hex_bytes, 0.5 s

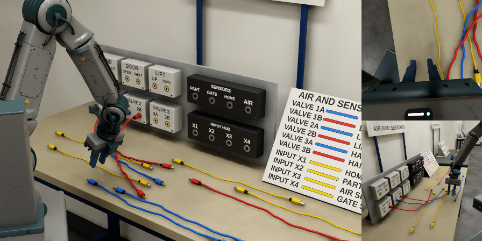R -263 784 1675, -32 89 33, 71 -1 71, 25. Base. Camera 847, 0 36 93, 100 1 0

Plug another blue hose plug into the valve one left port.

7186B27DA8298747ABC5C800800800
